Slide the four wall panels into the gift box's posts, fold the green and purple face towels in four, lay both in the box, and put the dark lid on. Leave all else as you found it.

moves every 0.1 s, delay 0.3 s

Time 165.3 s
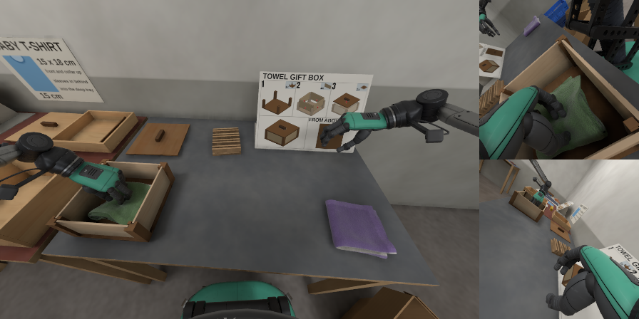C548 R575588344467594508408466520043t515518624i524576625m506576625r490540566l478539560e620540258 L402614311495600500400495507029t515479624i523438624m506433622r490460564l479461557e371538239 E497540

Li501488501m500488503
L501501499t501493500i501497502m500497503r500500499
L501490499t501484499i501505502m500503502r500500497l500499498
L503474499t501479497i500510501m500508500l501500497
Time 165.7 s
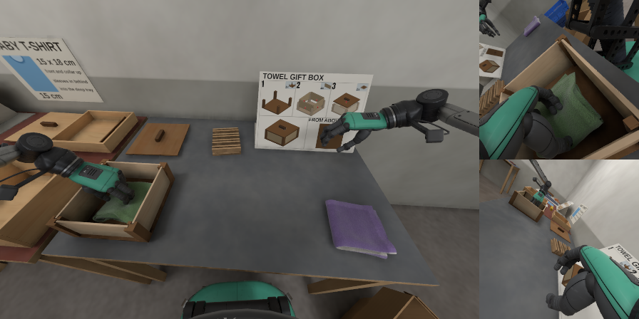C548 R575588344467594508408466520043t515518624i524576625m506576625r490540566l478539560e620540258 L402614311496600501400495507050t515486624i522420623m506422623r490460566l479461559e371538239 E497540

L504457499r500500497l501499497
L514454499t499509501i501501500m500500501r500500502l500500502
L532466497500501500500r500500502l500500502
L548482495
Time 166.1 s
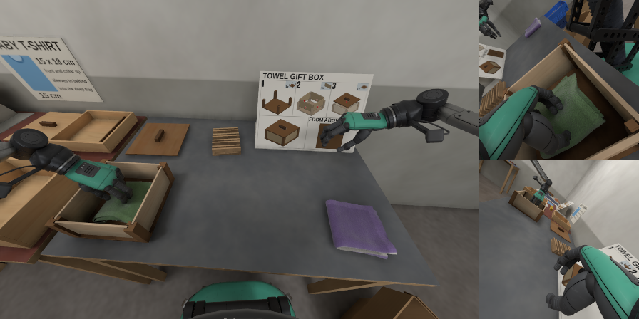C548 R575588344467594507408466520043t515518624i524576625m506576625r490540566l478539560e620540257 L403607310495600500400495507029t516470622i523425625m506426624r490460564l479461557e371536236 E497540

L556493494500501499500r500500501l500500501e501495510
L558498494500501499500e503496514
L558499494500501499500
L558501493499502499500
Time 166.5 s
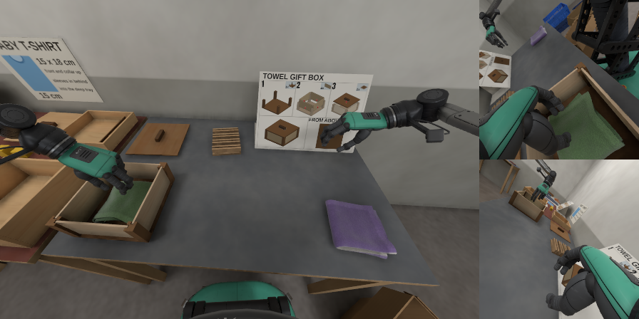C548 R575588344467594507408466520043t515518624i524576625m506576625r490540566l478539560e620540257 L416595309495600501400495508041t515481624i524425625m506425626r490460565l479461559e371535237 E497540

L558501494m501497500
L558500494500501499500
L558499494500501499500
L558500494e516498535
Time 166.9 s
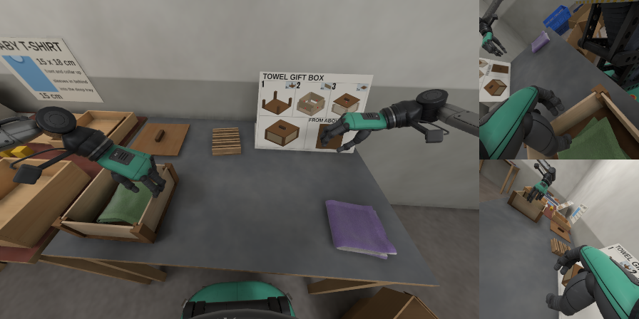C548 R575588344467594507408466520043t515518624i524576625m506576625r490540566l478539560e620540258 L440595307495600500401495510042t515482624i524425625m506425626r490460566l479461559e373535247 E497540

L558500494501501499500e519495537
L558500494501502499500e524496539
L557500494e527498539
L557499495500501499500e531498538
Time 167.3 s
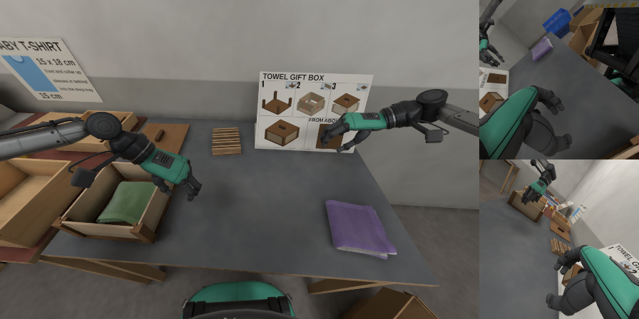C548 R575588344467594507408466520043t515518624i524576625m506576625r490540566l478539560e620540258 L464596305496600500401496511043t515482624i524425625m507424625r490460566l479461559e380534261 E497540

L557500494500501499500e534498537
L558499495e539497536
L558501494500501499500e543498534
L558500495501501498500e546497530
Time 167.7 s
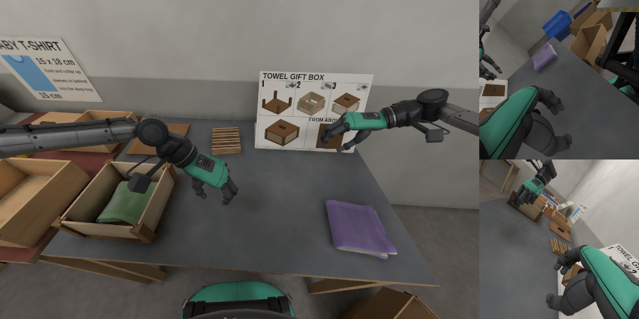C548 R575588344467594507408466520043t515518624i524576625m506576625r490540566l478539560e620540257 L488595302496600500401496513043t515482624i524425625m507424625r490460566l479461559e392533277 E497540

L557500495501501498500e548498526
L557499495501501499500e550499523
L557499495e552501519
L558500495500501499500e554501515
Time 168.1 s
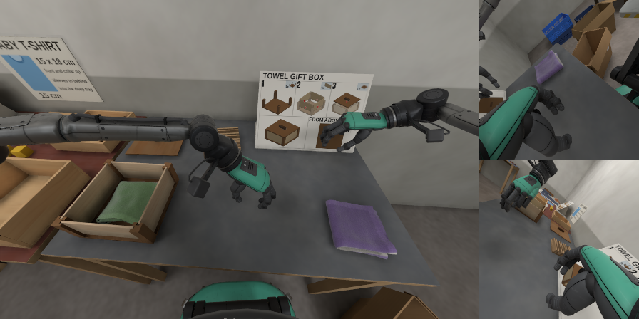C548 R575588344467594507408466520043t515518624i524576625m506576625r490540566l478539560e620540257 L511595299498600500401498515043t515482624i524424625m507424625r490460566l479461559e411532289 E497540

L558500496e555501511
L557500495501501499500e556503507
L557500495501502499500
L557501496e552519497
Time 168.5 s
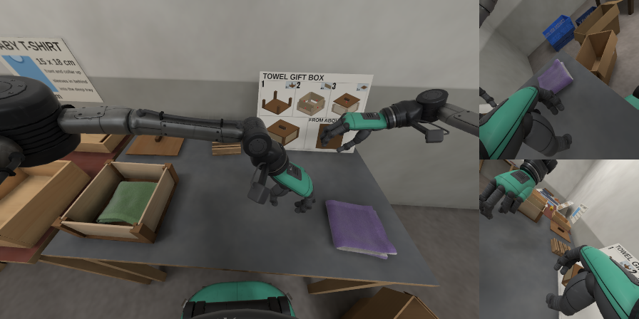C548 R575588344467594507408466520043t515518624i524576625m506576625r490540566l478539560e620540257 L532595297498600500401498517043t515482624i524424625m507424625r490460566l479461559e427532295 E497540

L554505496501501499500e550532492
L548512496501501498500e545538488
L540522497e539531487
L530527499e531526487
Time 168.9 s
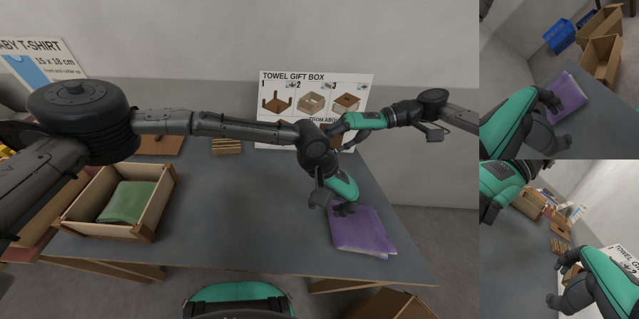C548 R575588344467594507408466520043t515518624i524576625m506576625r490540566l478539560e620540257 L558596294499600499402499519043t515482624i524424625m507424625r490460566l479461559e455539295 E497540

L520526500e521524487
L510519501501501500500e512520490
L503510501
hold
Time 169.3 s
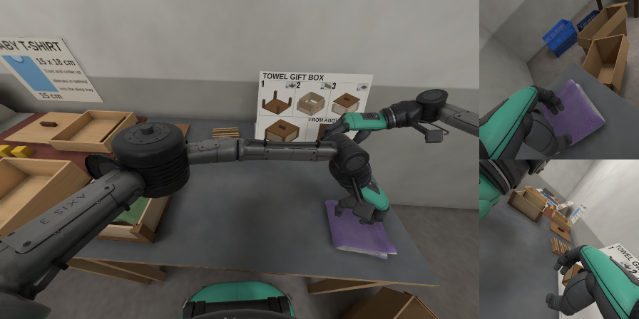C548 R575588344467594507408466520043t515518624i524576625m506576625r490540566l478539560e620540257 L574604293500600499402500520043t515482624i524424625m507424625r490460566l479461559e468551290 E497540

hold
hold
hold
L501507500500499500500
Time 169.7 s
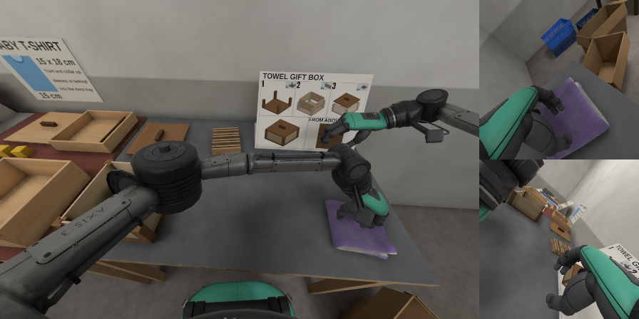C548 R575588344467594507408466520043t515518624i524576625m506576625r490540566l478539560e620540257 L575608293500600500402500521043t515482624i524424625m507424625r490460566l479461559e470553288 E497540

L501515499500498500500
L501520499500497500500
L501520499e501518493
L501518499
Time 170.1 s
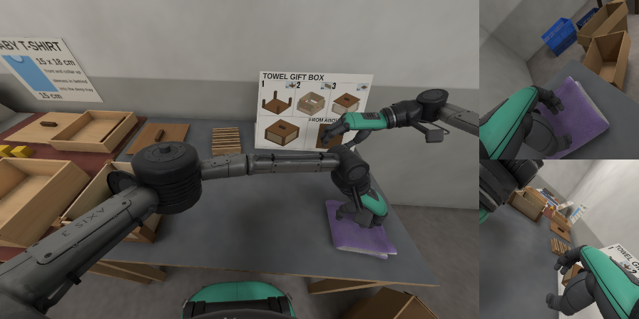C548 R575588344467594507408466520043t515518624i524576625m506576625r490540566l478539560e620540257 L576611293500600500402500520043t515482624i524424625m507424625r490460566l479461559e470555288 E497540

L500516499
L499511500500500500500i500498501m499499501
hold
Lm500498502
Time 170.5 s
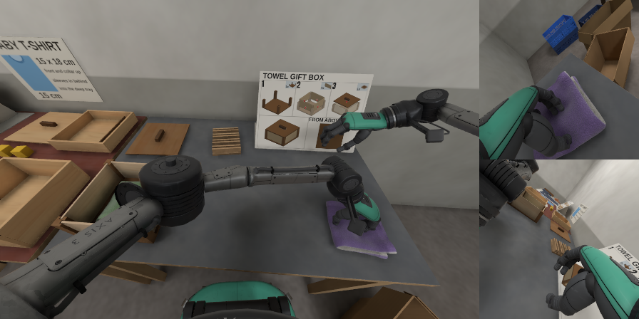C548 R575588344467594507408466520043t515518624i524576625m506576625r490540566l478539560e620540257 L576616293500600500402500518042t514482624i524426624m507425624r490460566l479461559e471560286 E497540

Lt502500501i500496501
Lt501497501i500500501m500500502
Lt501495500i500503500m500503501
Lt501495500i500504501m500504501
Lt501494500i500504500m500504500
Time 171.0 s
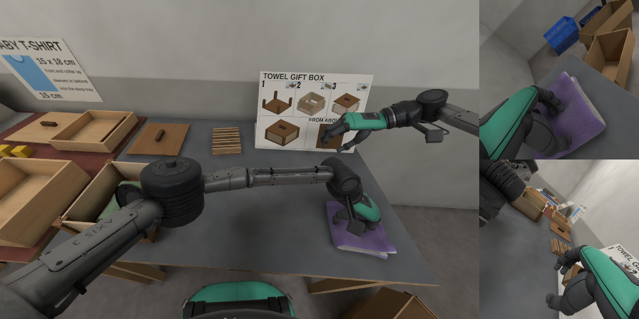C548 R575588344467594507408466520043t515518624i524576625m506576625r490540566l478539560e621540258 L577616293501600500402501518041t514483624i523427625m506426625r490460566l479461559e471560286 E497540

Li500504500m500504500
Lt501495500i500505500m500504501
Lt501494500
Lt501494500i500505500m500504501
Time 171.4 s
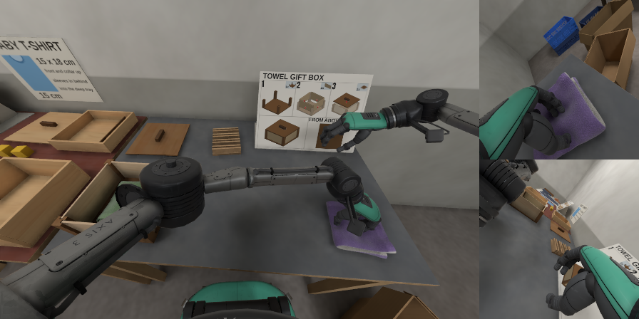C548 R575588344467594507408466520043t515518624i524576625m506576625r490540566l478539560e620540258 L577616293502600500402502518036t514480625i523429625m506429625r490460566l479461559e471560286 E497540

Lt501494500i500506500m500505500
Lt501493500m500505500
Lt501498500i500506500m500505500
Li500501499m500505500
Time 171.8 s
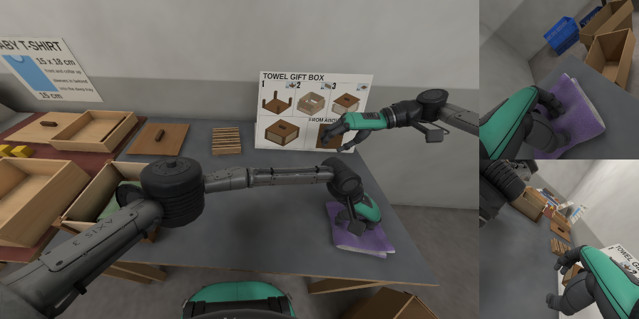C548 R575587344467594507408466520043t515518624i524576625m506576625r490540566l478539560e620540258 L577616293502600500402502518029t514477625i523433626m506433625r490460566l479461559e471560286 E497540

Lm500505500
Lt501494499i500503499m500501500
Lt501487497i500506499m500503498r500499499l500500499
Lt502481495i499509498m500506497r500500497l501500497
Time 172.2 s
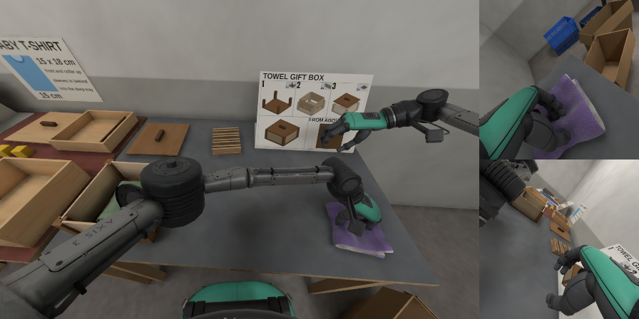C548 R575587344467594507408466520043t515518624i524576625m506576625r490540566l478539560e620540258 L577616293502600500402502518026t514477625i524436625m506436625r490460566l479461559e471560286 E497540

Lt502480495i499509498m500507498
Lr500500497
Lr500500497l501500498
Li499508498m499506498l500500498
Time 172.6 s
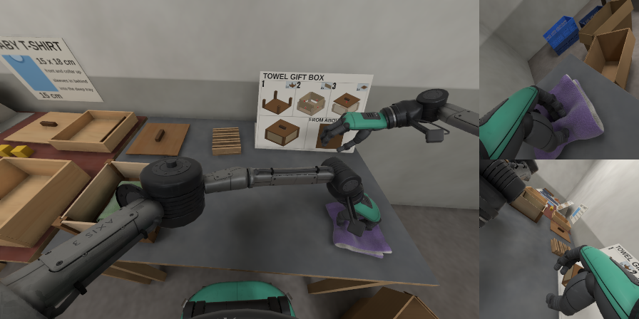C548 R575587344467594507408466520043t515518624i524576625m506576625r490540566l478539560e620540258 L577616293501600500402501518017t514470623i524439625m507438624r490460563l479461557e471560286 E497540

Lt502485496r500500497l500500498
Li499509498m499507498r500500497l500500498
Ll500499498
L497505502r500499498l500499498
L495495502t502484495l500499498
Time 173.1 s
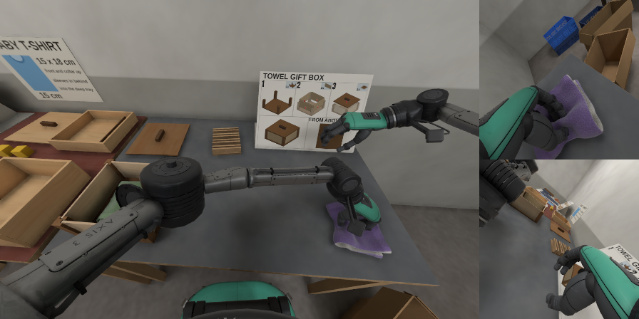C548 R575587344467594508408466520043t515518624i524576625m506576625r490540566l478539560e620540258 L577616293501600500402501518016t514469624i524439625m506438624r490460560l479461554e471560286 E497540

L494479502i498509497m500507497r500499498
L493462502500499500500r499499499l500499499
L492450501m500507497
L488446501500499500500t502486496r499498499e486472513
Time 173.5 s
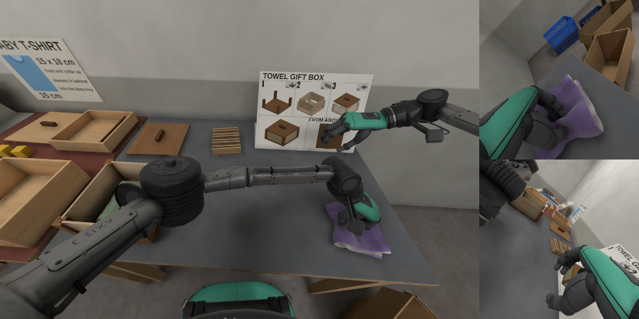C548 R575588344467594507408466520043t515518624i524576625m506576625r490540566l478539560e620540258 L576615293501600500402501518014t515468623i524440625m506438625r490459558l479460552e470560286 E497540

L481448502500499500500e480464515
L473453504500498500500e471459515
L463461505i499509497m499507498e463464513
L455470505499499500500e456477510
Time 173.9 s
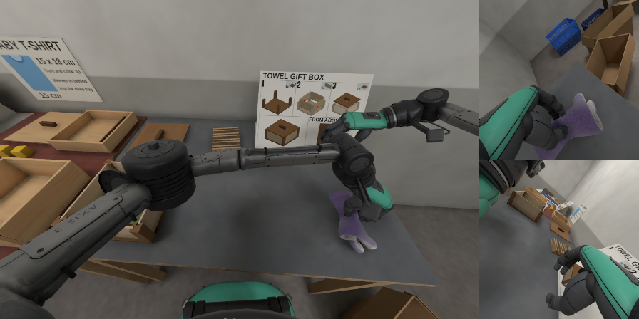C548 R575587344467594507408466520043t515518624i524576625m506576625r490540566l478539560e620540257 L572595293501600500401501516012t515467623i523440625m506439624r490458556l478459551e463548292 E497540

L449481506499499500500t502486495e450491506
L446490507t502485495i498510497m500508497e447498501
L444496507499499500500e447504497
L444499506e447511492
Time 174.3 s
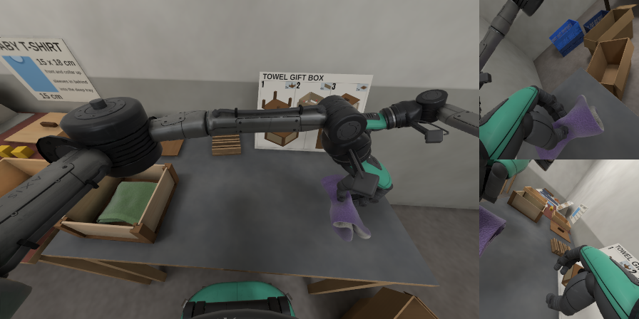C548 R575588344467594507408466520043t515518624i524576625m506576625r490540566l478539560e620540258 L559581295502600500401502514012t515467623i524440625m506439625r490457556l478458551e451538296 E497540

L444502506499499500500e448512488
L444501507e450506485
L444501507499499501500
L444500506499499500500
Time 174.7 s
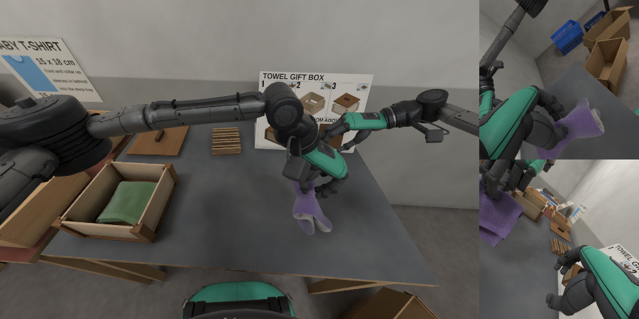C548 R575588344467594507408466520043t515518624i524576625m506576625r490540566l478539560e620540257 L537578298502600500401502513011t514467623i524441626m506440625r490457556l478458551e429540295 E497540

L444501506
L444501507500499500500
L444501507
L444501507499499501500e461497466
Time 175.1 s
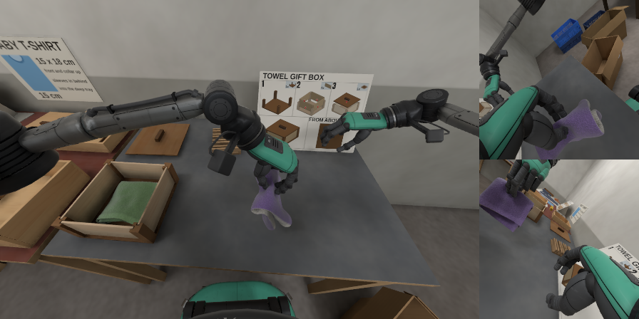C548 R575588344467594507408466520043t515518624i524576625m506576625r490540566l478539560e620540257 L512578300503600500401503511011t514467623i524441626m506440625r490457556l478458551e404542285 E497540

L444501507499499500500
L444501507
L445501506499499500500
L447500506
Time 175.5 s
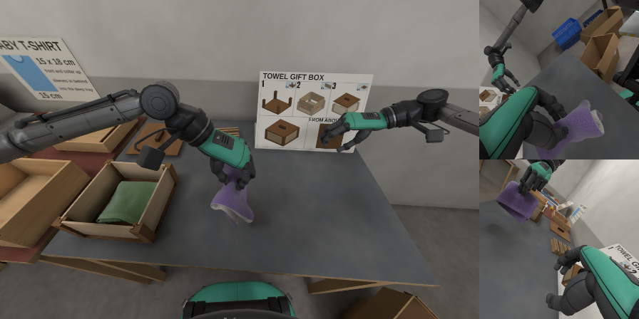C548 R575588344467594507408466520043t515518624i524576625m506576625r490540566l478539560e620540257 L489578303503600500401503510011t514467623i524441626m506440625r490457556l478458551e388542271 E497540

L454500506
L464501505
L478500503500499500500
L490500501
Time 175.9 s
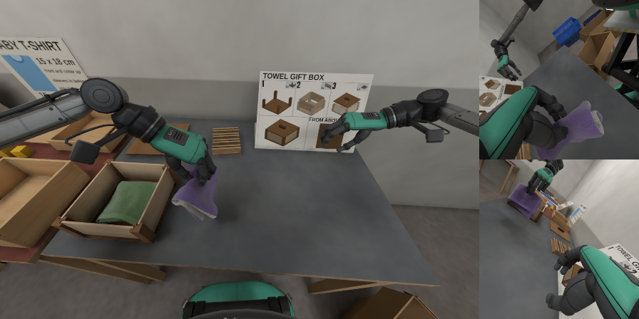C548 R575588344467594507408466520043t515518624i524576625m506576625r490540566l478539560e620540257 L470578305504600500400504508011t514467623i524441626m506440625r490457556l478458551e380542260 E497540

hold
hold
hold
hold
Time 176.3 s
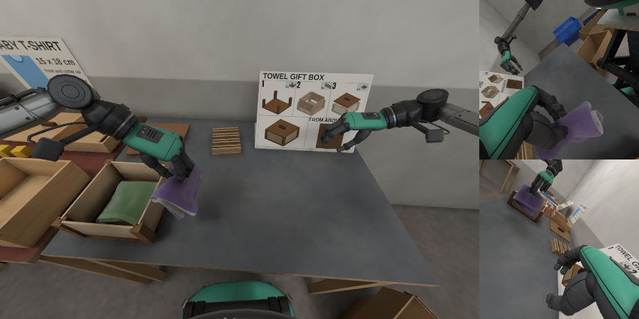C548 R575588344467594507408466520043t515518624i524576625m506576625r490540566l478539560e620540257 L459579307504600500400504508011t514467623i524441626m506440625r490457556l478458551e376541253 E497540

hold
hold
hold
hold
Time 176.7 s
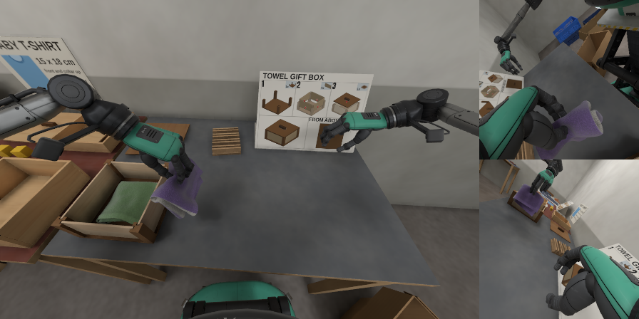C548 R575588344467594507408466520043t515518624i524576625m506576625r490540566l478539560e620540257 L459579307504600500400504508011t514467623i524441626m506440625r490457556l478458551e376541253 E497540

hold
hold
hold
hold
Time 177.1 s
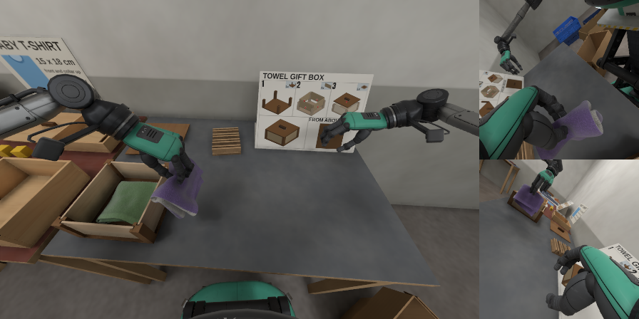C548 R575588344467594507408466520043t515518624i524576625m506576625r490540566l478539560e620540257 L459579307504600500400504508011t514467623i524441626m506440625r490457556l478458551e376541253 E497540

hold
hold
hold
L490503500
